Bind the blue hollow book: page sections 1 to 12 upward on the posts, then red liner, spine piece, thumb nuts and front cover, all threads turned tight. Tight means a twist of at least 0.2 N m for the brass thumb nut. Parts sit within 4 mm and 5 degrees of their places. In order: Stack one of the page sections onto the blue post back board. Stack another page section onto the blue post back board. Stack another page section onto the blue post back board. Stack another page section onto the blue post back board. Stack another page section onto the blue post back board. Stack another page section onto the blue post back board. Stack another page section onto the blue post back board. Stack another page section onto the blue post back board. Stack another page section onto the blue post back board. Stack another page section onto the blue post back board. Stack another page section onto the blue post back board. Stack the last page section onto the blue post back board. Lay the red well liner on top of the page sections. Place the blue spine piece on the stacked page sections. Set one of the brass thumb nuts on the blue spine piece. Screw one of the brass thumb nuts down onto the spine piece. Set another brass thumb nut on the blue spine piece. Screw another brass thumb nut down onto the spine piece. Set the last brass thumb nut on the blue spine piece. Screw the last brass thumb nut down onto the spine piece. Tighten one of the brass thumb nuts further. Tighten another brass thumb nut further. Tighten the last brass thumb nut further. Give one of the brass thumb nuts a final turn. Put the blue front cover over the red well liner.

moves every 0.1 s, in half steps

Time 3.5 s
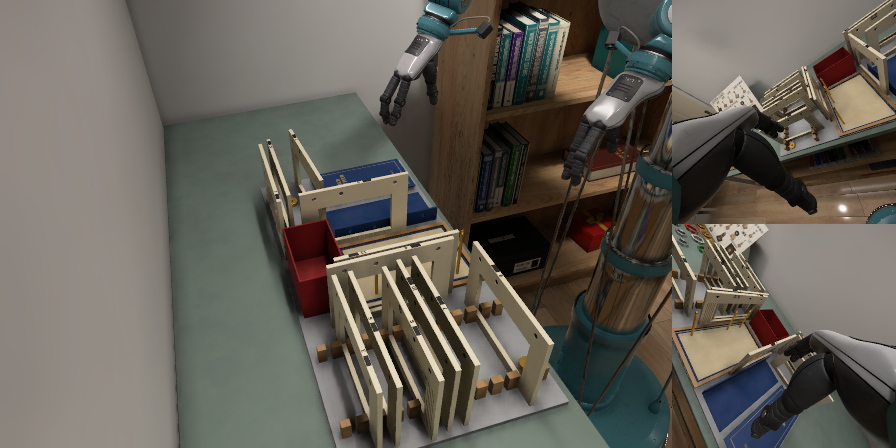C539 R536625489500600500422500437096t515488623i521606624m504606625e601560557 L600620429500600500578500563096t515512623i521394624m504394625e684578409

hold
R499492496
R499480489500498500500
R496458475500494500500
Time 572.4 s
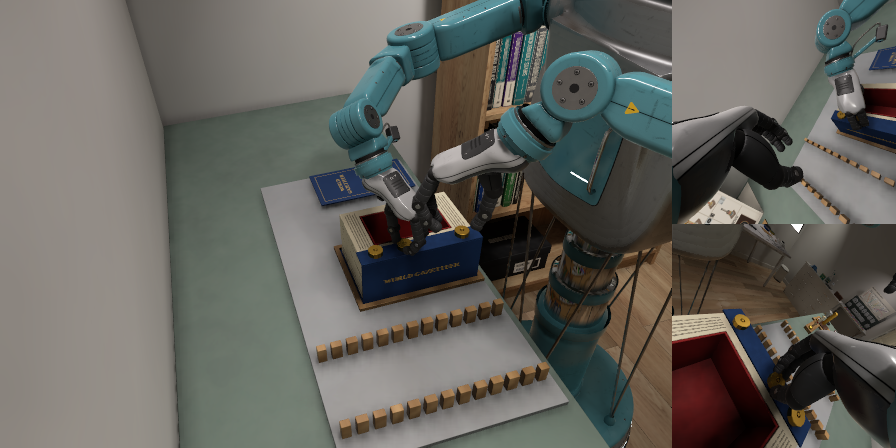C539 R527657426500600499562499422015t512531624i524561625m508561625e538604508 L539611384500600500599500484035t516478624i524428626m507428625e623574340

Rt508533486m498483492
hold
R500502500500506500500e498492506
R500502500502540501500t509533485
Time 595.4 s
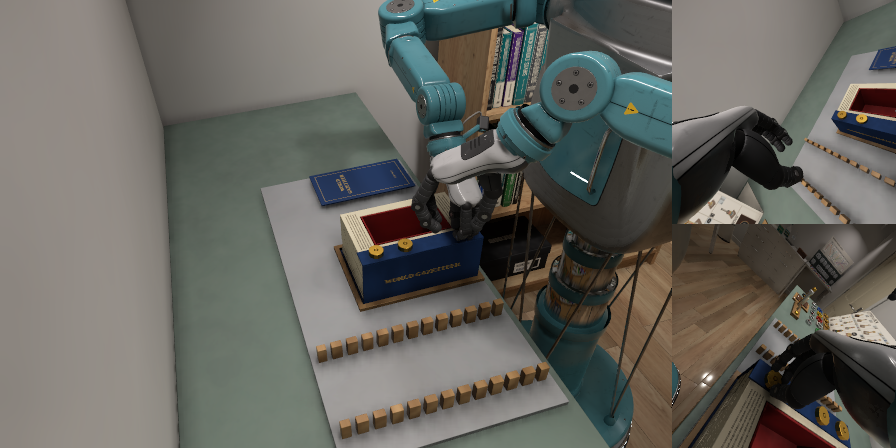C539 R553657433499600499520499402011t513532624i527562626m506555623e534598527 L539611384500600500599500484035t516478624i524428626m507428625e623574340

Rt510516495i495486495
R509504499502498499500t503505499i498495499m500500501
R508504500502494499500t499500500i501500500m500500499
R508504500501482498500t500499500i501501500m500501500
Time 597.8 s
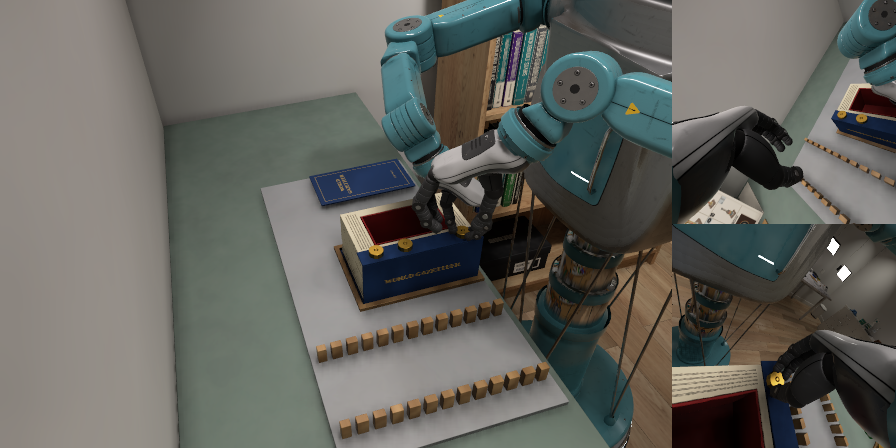C539 R554657433499600500586501450014t511532624i525562625m508561625e537603512 L539611384500600500599500484035t516478624i524428626m507428625e623574340

R502502501500548500500t510535484i496484494m498483492
R500502500501520498500t513533485i496486495
Rt515529488i497488496m498485493e498494506
R500502500500502500500t516529489
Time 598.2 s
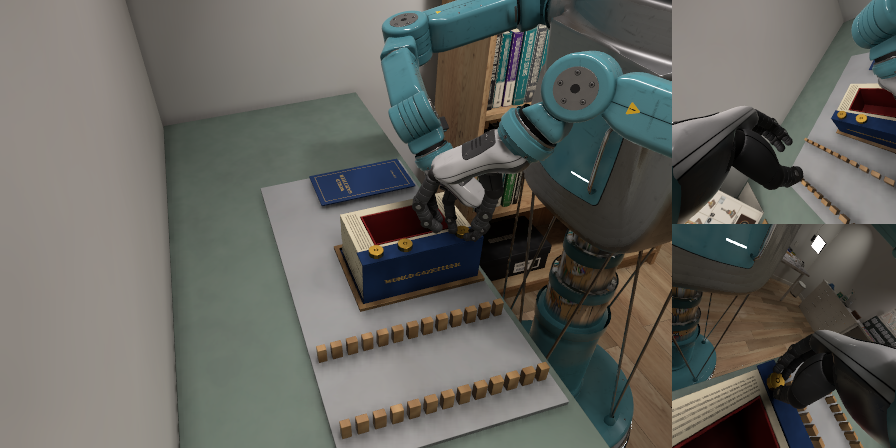C539 R554657433500600500574500433013t507533623i524561625m508561625e536602518 L539611384500600500599500484035t516478624i524428626m507428625e623574340

hold
Rt516529488
hold
R502502501500510500500t516528489m498486494
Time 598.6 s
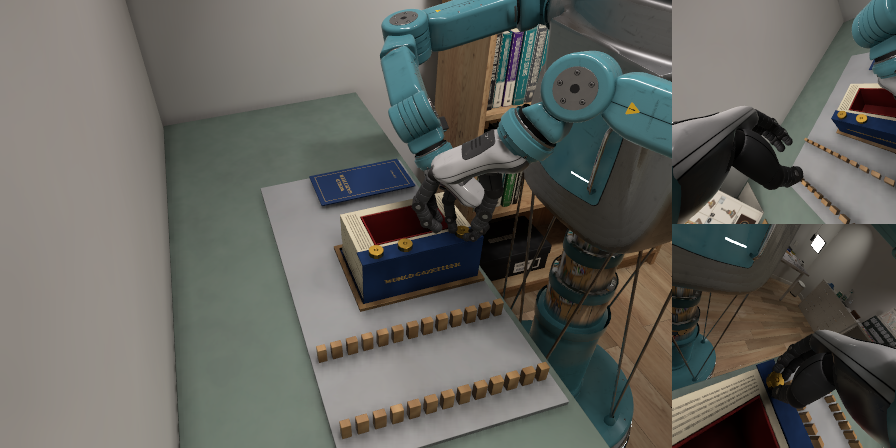C539 R554657433500600500574500432014t510532624i525561625m508561625e536601518 L539611384500600500599500484035t516478624i524428626m507428625e623574340

R502502501500536500500
R502502501500548500500
R504502501500530500500t516528489i496487495m499489495
R504502501500510500500t516526490m499491496
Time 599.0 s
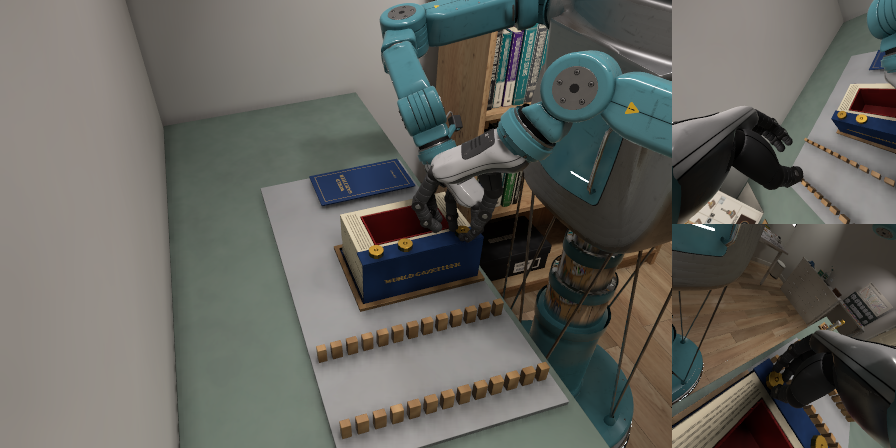C539 R554657433500600500556500417013t511532624i525562625m506559625e535600522 L539611384500600500599500484035t516478624i524428626m507428625e623574340

Rt516525491i496488496
Rt515526490i496487495
R506502502500512500500t514527489i496486495
R506502502502536501500
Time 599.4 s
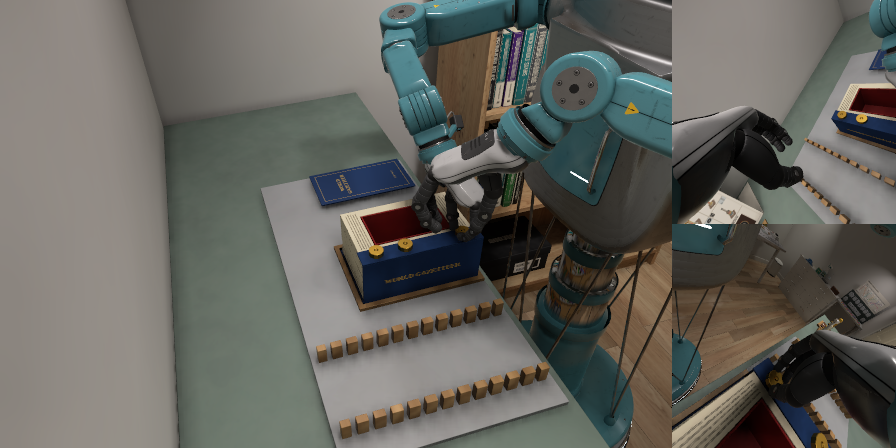C539 R553657433500600499555500416014t514531624i524563625m505557624e535600523 L539611384500600500599500484035t516478624i524428626m507428625e623574340

R506502500501548498500t513529488i497484494e495476515
R506502500501532498500t513531487i497483494m500492496
hold
R506502500500502500500
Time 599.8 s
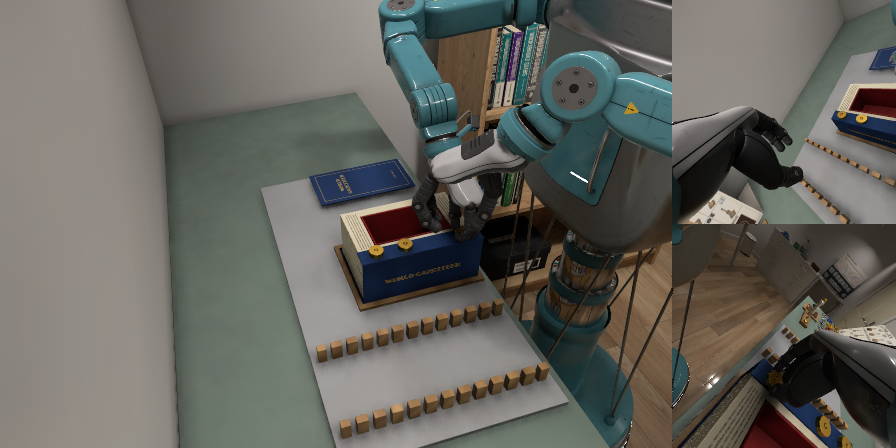C539 R553657433500600500534500406013t514532624i524563625m505557624e534596525 L539611384500600500599500484035t516478624i524428626m507428625e623574340

hold
hold
R506502500502528501500
R506502500502552501500
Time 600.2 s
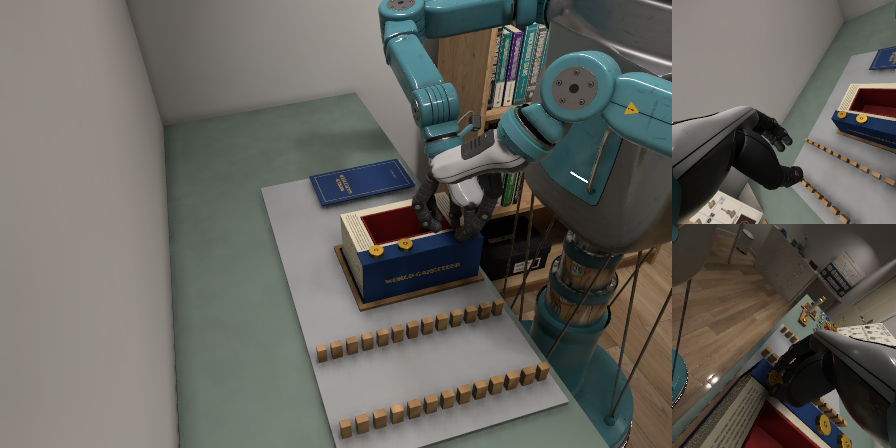C539 R553657433499600500527500404013t514532624i524563625m505557624e534596526 L539611384500600500599500484035t516478624i524428626m507428625e623574340

R506502500500540500500
hold
R507502498501504498500
hold
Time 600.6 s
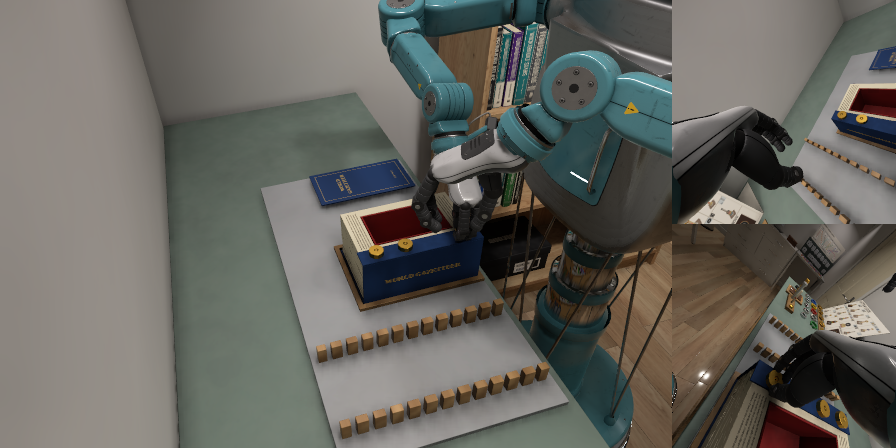C539 R553657434499600500510500401013t514532624i524563625m505557624e534595526 L539611384500600500599500484035t516478624i524428626m507428625e623574340

R507502498500506500500
R507504498500528500500
R507504498501548498500t513530487m500493496
R507502498500538500500
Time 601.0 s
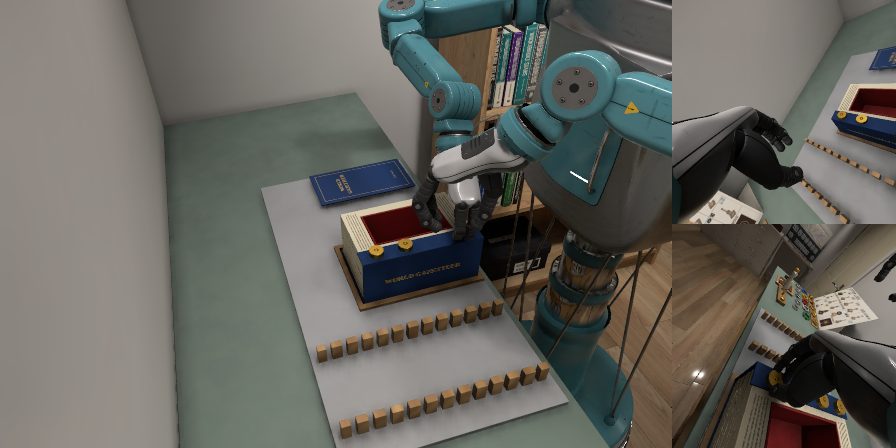C539 R553657434500600500492500400013t514532624i524563625m505557624e534597527 L539611384500600500599500484035t516478624i524428626m507428625e623574340

R505502497500516500500
R506502495
Rt513531487i497482493
Rt510524491i497486495m500495497
Rt504508498i499495499m500498499
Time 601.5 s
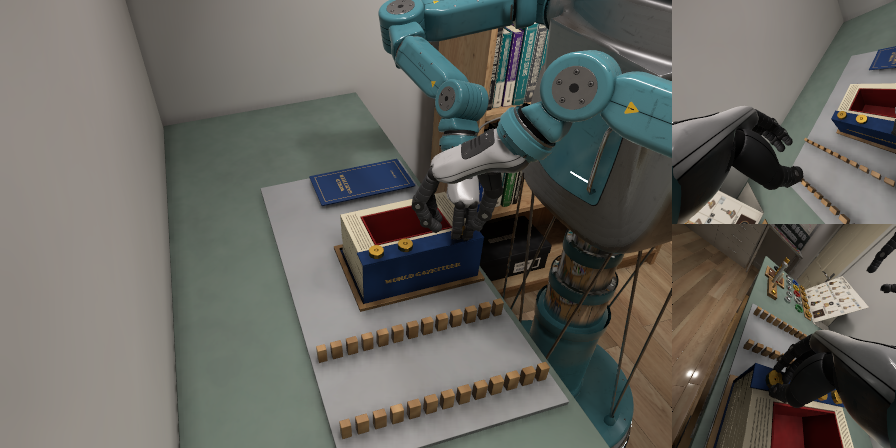C539 R553657434499600500486500401013t514531624i524563625m505557623e534598526 L539611384500600500599500484035t516478624i524428626m507428625e623574340

R506502495500496500500t500499500i500501500m500501500
R505502497500482500500t501499500i500502500m500502500
R505502497500466500500t501499500i500503500m500503500
R504502499501454498500t501499499i500503500m500503500
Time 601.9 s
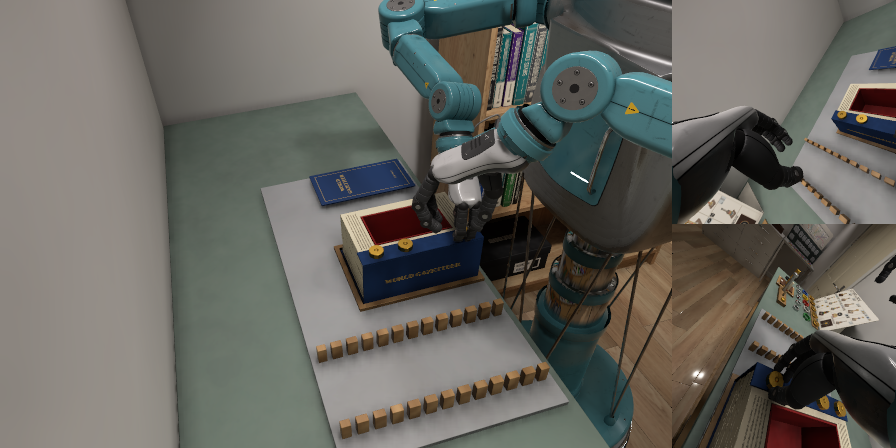C539 R554657433499600500503500400019t513528625i524565625m505560624e534597527 L539611384500600500599500484035t516478624i524428626m507428625e623574340

R504502499502448499500t501495500i500507501m500507501
R501500498500448500500t502491499i500510500m501512501
R500500500500448500500t502493500i500509500m502513501
R500500500500446500500t501497500i500503500
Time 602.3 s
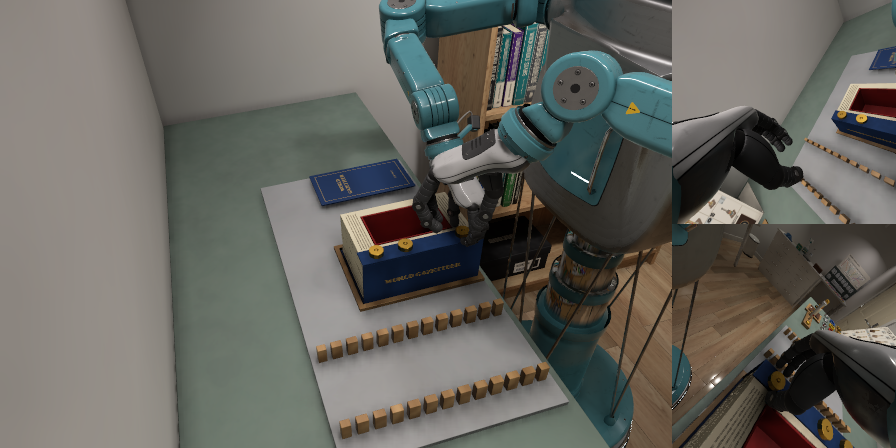C539 R554657433500600501540501408038t515521624i524575625m506572625e534595524 L539611384500600500599500484035t516478624i524428626m507428625e623574340

R500500500498442499500i500498500m501503501
R500500500498444499500t500501500m500499500
R500500500500452500500t500504500m500498500
R500500500500470500500t500509500i500493500m500493500
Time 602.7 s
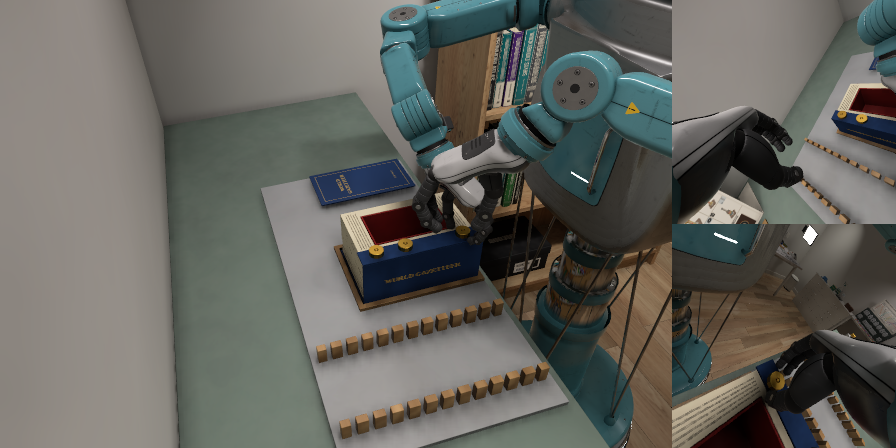C539 R554657433500600500571500429035t515523624i524573626m506572625e535600519 L539611384500600500599500484035t516478624i524428626m507428625e623574340

Rt500511500i500499500m500488500
Rt500511500m500488500
R499502502501502502500t500506498i500494499m500499499
Rt501504498
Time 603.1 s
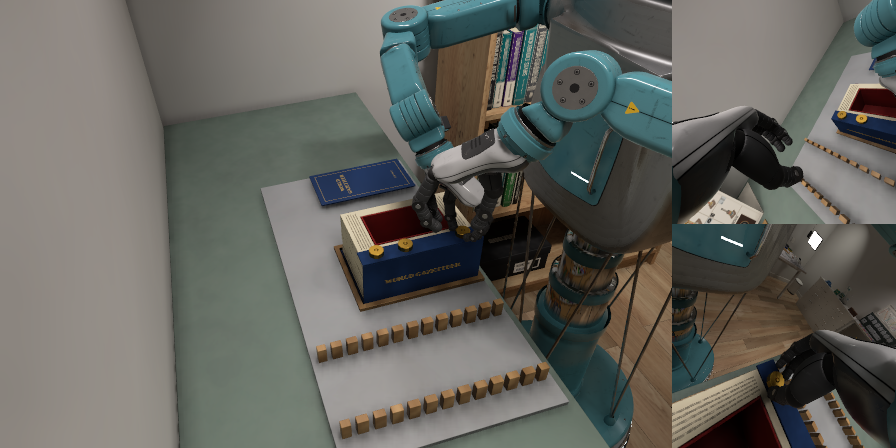C539 R554657433500600500572500430025t515528625i524574626m507563625e535600518 L539611384500600500599500484035t516478624i524428626m507428625e623574340

R500502500500504500500
hold
Ri499494499
hold
hold
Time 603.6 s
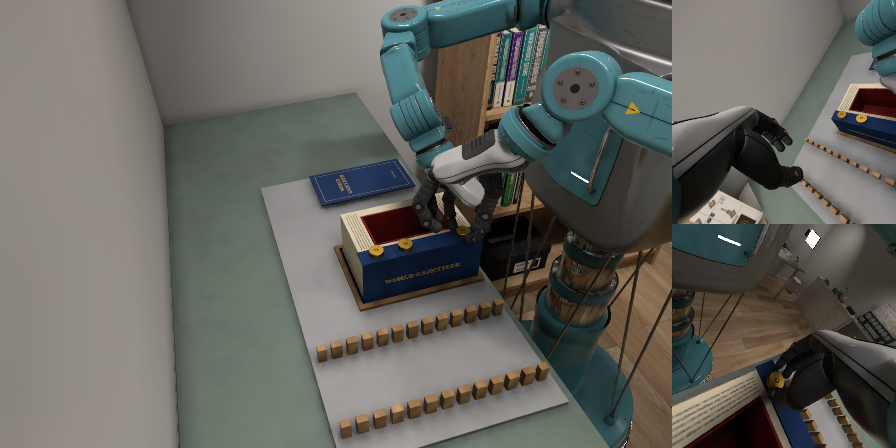C539 R554657433500600499570499429026t515528624i524573626m507566624e535600519 L539611384500600500599500484035t516478624i524428626m507428625e623574340

R499504502501534502500e494478519
R499502502501564502500
R502500501500550500500t501505499i500494499m500499500
Rt502506499i500495499m500498500
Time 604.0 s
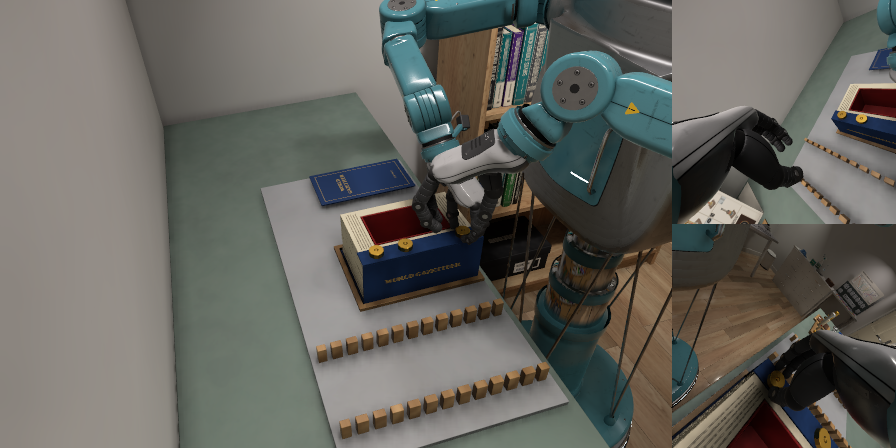C539 R554657433499600500546500411024t514529624i524569625m507566624e534596523 L539611384500600500599500484035t516478624i524428626m507428625e623575340

Rt502507498
Rt502509498i499495499m500498499
Rt502511498i499495499
Ri499494499m500498500
Rt501509498i500495499m500498500
Rt501503499i500498500m500499500
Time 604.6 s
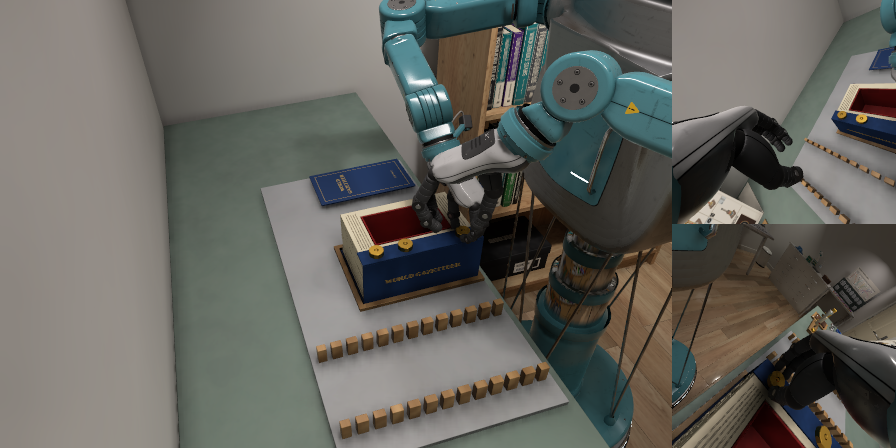C539 R554657433500600500545500411022t514529624i524569626m507563624e534595523 L539611384500600500599500484035t516478624i524428626m507428625e623574340

R501500498500496500500t500499500i500501500m500501500
R502500499500482500500t500498500m500502500
R502500501500466500500t500498500i500503500m500503500
R500502500500446500500t500498500i500503500m500503500
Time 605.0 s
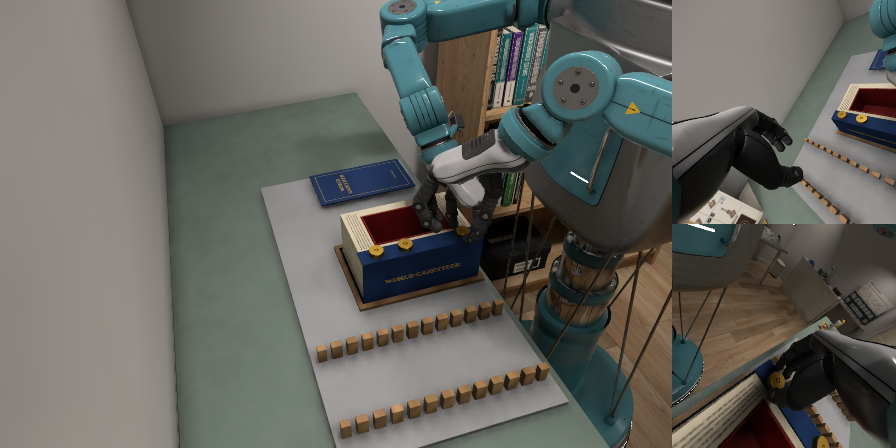C539 R554657433500600500560500420027t514526624i524572626m507566624e534597522 L539611384500600500599500484035t516478624i524428626m507428625e623574340

R500502500500430500500t500498500i500503500m500503500
R500500500500420500500e513514437
R499500502500416500500
R501502502502428501500i501496499
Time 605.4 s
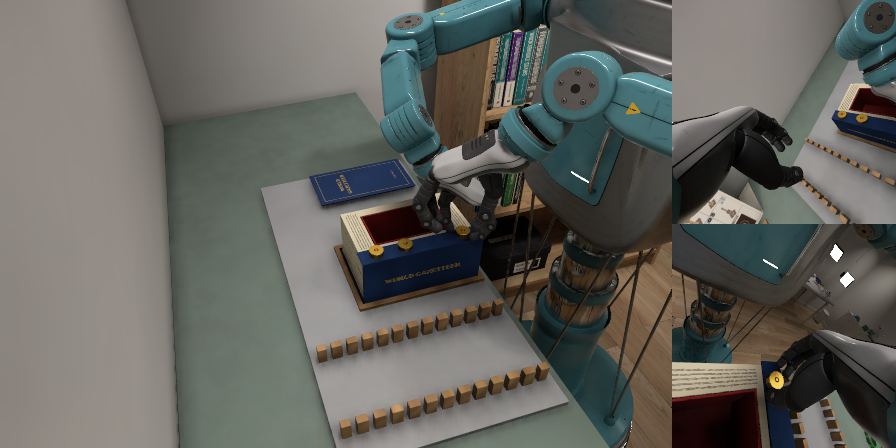C539 R554657433501600499594499466032t515524624i524575626m507568624e537601510 L539611384500600500599500484035t516478624i524428626m507428625e623574340

R499504502502444501500t500502500i500497499m500500501
R498502499499466502500t500508500i500493500m500494501
R498502499499486502500t500510500i500489500m500490501
Rt499506500i500489500m500495500
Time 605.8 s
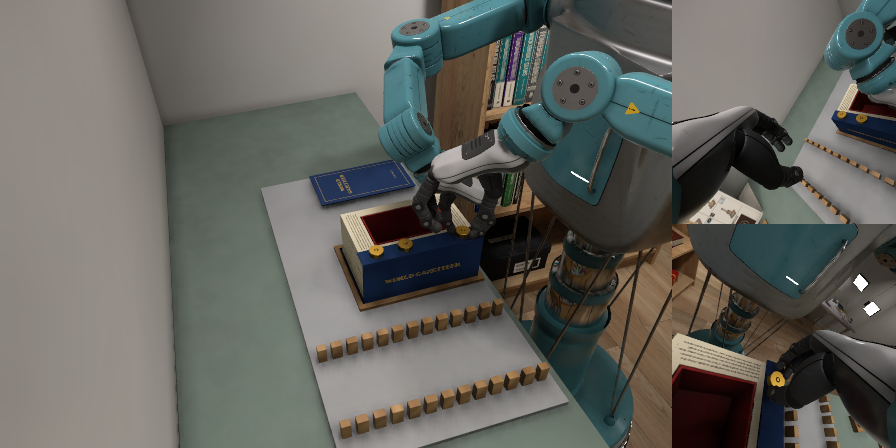C539 R554656433500600499599500486021t516529625i524566625m507563626e539601502 L539611384500600500599500484035t516478624i524428626m507428625e623574340

R500504500502502501500t499501500i500495500m500499500
R500504500502504501500t501512496i499498499m499494497
R498504499499506502500t502526490i498493496m499488494
Rt504536484i498487495m499483492
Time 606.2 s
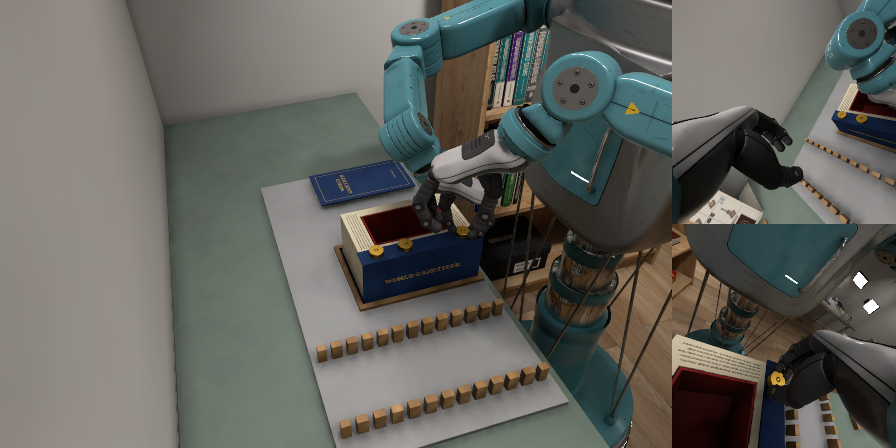C539 R554657433500600500599500484018t516530624i523564625m506563625e539601503 L539611384500600500599500484035t516478624i524428626m507428625e623574340

Ri498487495
Ri498486495m499482492
Ri498486495
R501502498500504500500
R501502498500532500500e489494528
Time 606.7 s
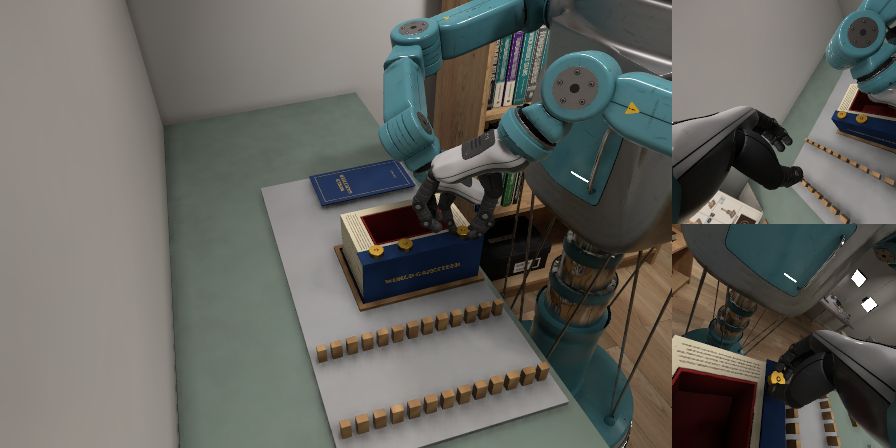C539 R554657433500600499598500483016t516532624i524563624m506562625e539601503 L539611384500600500599500484035t516478624i524428626m507428625e623574340

R502502499500560500500
R502502501500550500500
R501502498500524500500
hold
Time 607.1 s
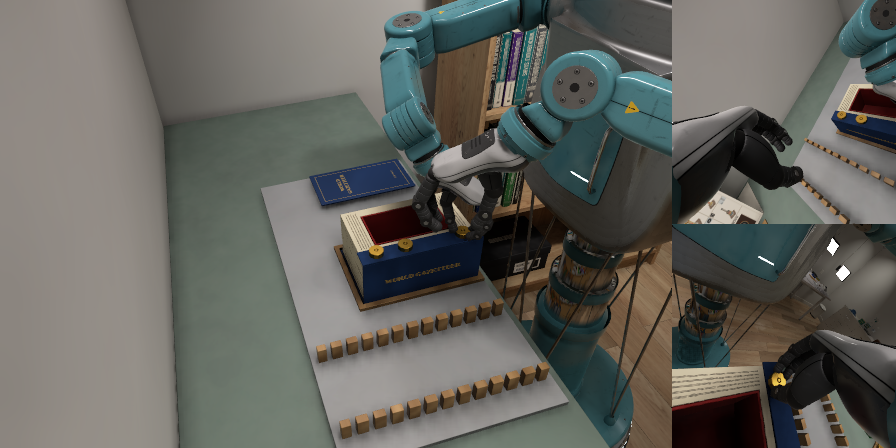C539 R554657434500600500589500454015t511532624i524562624m506563625e536601511 L539611384500600500599500484035t516478624i524428626m507428625e623574340

R499502496500502500500
R499502496500504500500t509533485i497488496m499481491
R499502496500526500500
R499502496500548500500
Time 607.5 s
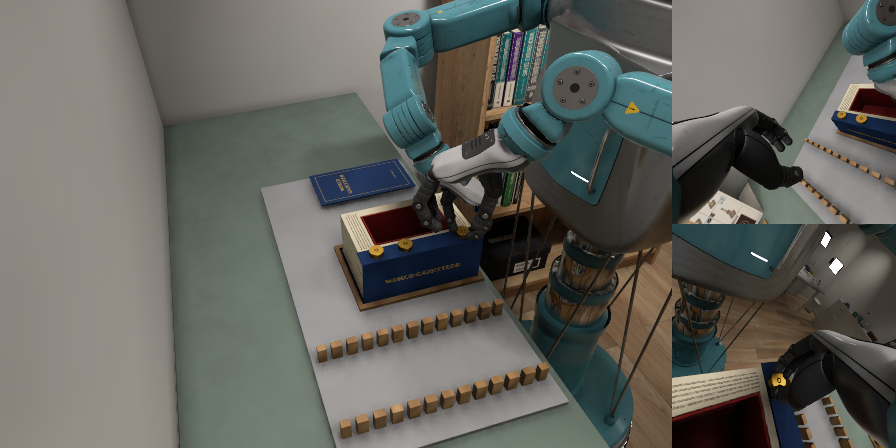C539 R554657434500600500583500444015t510532624i524561624m507563625e536601513 L539611384500600500599500484035t516478624i524428626m507428625e623574340

R499502496500540500500t511534485
hold
hold
Rt514534485
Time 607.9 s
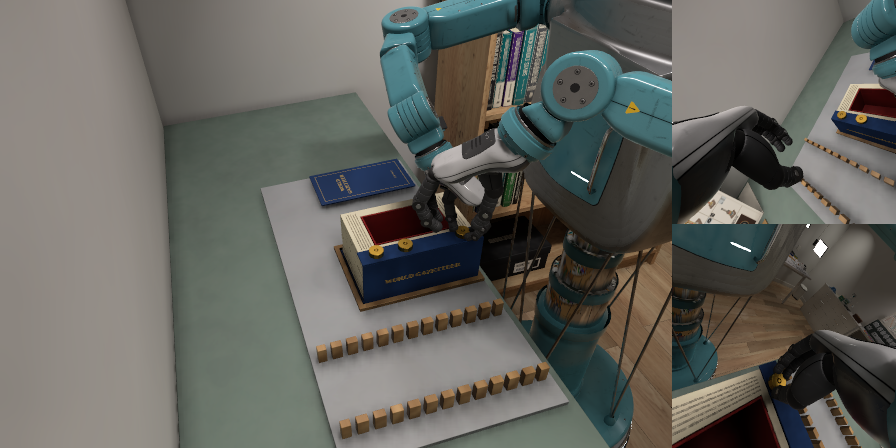C539 R554657434501600500576499435015t510531624i524561624m507563625e535600517 L539611384500600500599500484035t516478624i524428626m507428625e623574340

R497502495499504502500t511528489i498491497m499484493
Rt504511497i499497499m499494498
Rt499500500i500501500m500501500
Rt499499500
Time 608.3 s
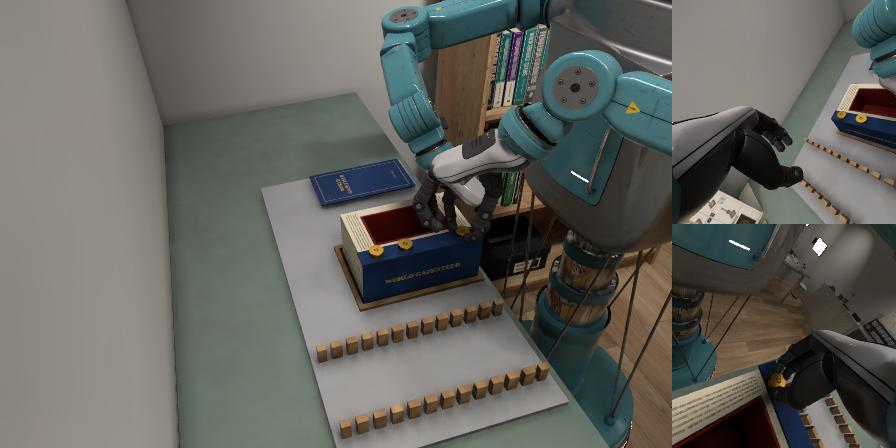C539 R554657433500600499575499434018t510529624i524563625m507563625e535600518 L539611384500600500599500484035t516478624i524428626m507428625e623574340

Rt499499500i500501500m500503500
R498502499502500501500t499499499i500501499m500503500
Rt500495499i500505500m500506500
Rt502491500i500510500m500510500
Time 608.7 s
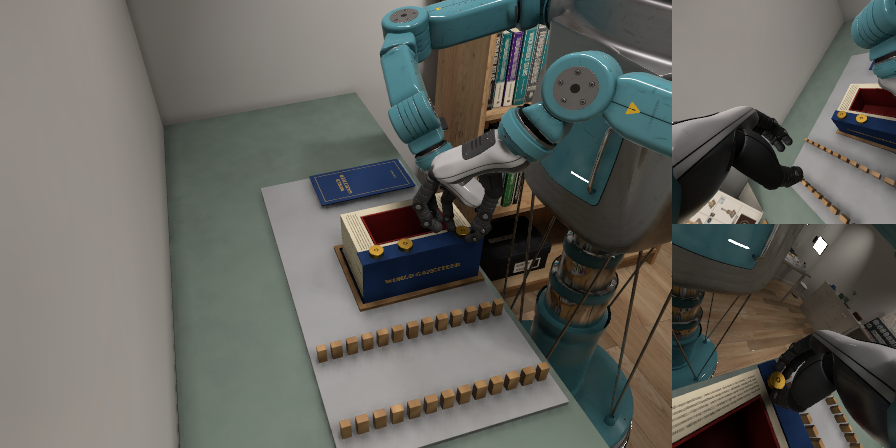C539 R554657433500600500575500434023t510528623i524565624m507565625e535600517 L539611384500600500599500484035t516478624i524428626m507428625e623574340

Rt504493501i499510501m500510501
Rt504497501i499509501m500508501
Ri499507501m500501500
R501500498m500498500
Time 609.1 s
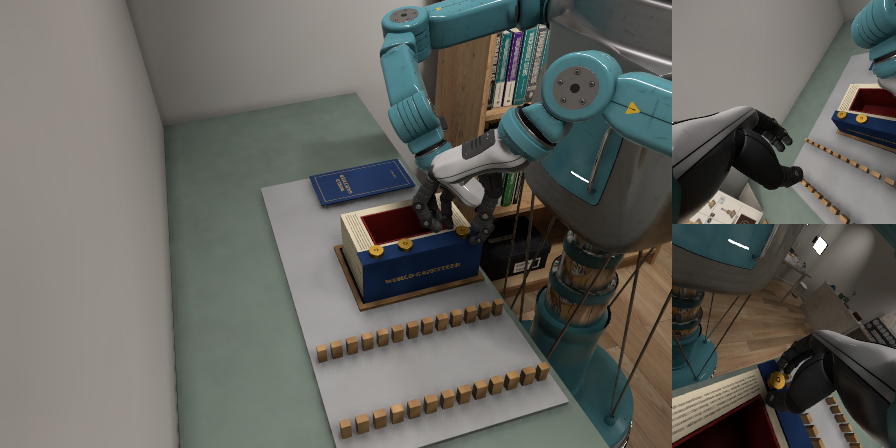C539 R554657433500600500575500434038t514521624i523575625m507575625e535600517 L539611384500600500599500484035t516478624i524428626m507428625e623574340

R501498498i500505501m500497500
R500486500i501503501e498484501
R500474500t501500500i501496500
R492476498500502500500i500493500
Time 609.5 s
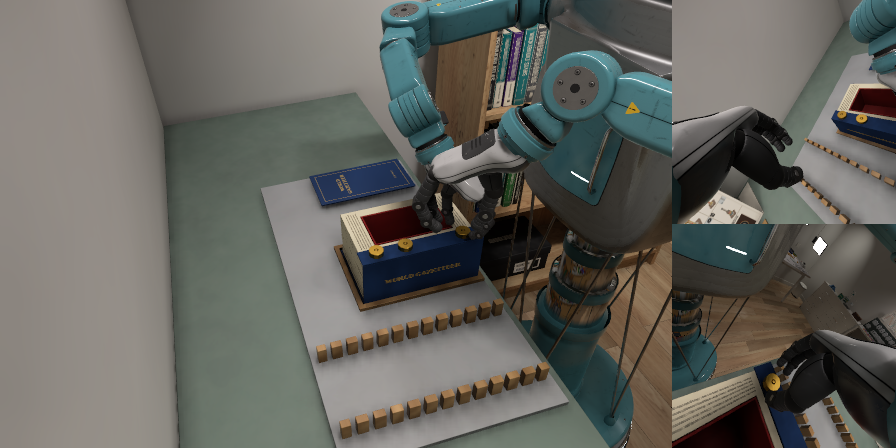C539 R554653433500600500575500434038t515521624i524576626m507572625e535597517 L539611384500600500599500484035t516478624i524428626m507428625e623574340

R483486495500506500500
R463492491500512500500
R446496486500516500500
R436500483500518500500
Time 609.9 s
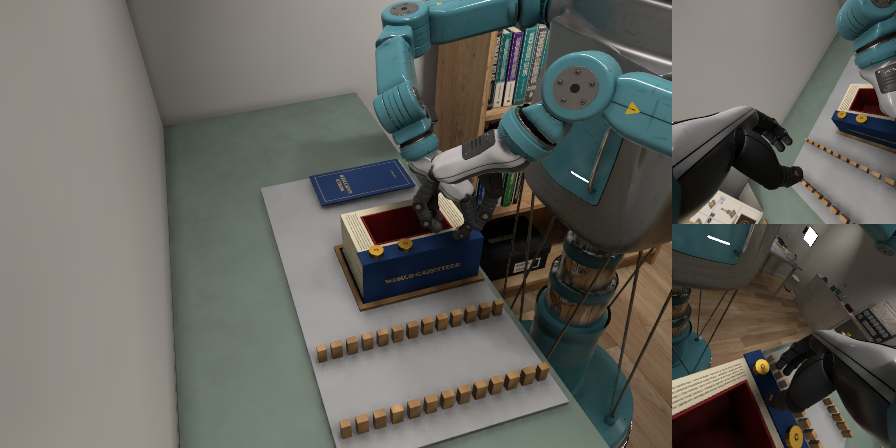C539 R545652431500600500568500427035t515521624i523572626m507572625e535597517 L539611384500600500599500484035t516478624i524428626m507428625e623574340

R435502480500518500500
R435500480500518500500e503496482
R436500483499518502500e502494480
R434500482499518502500e505496478
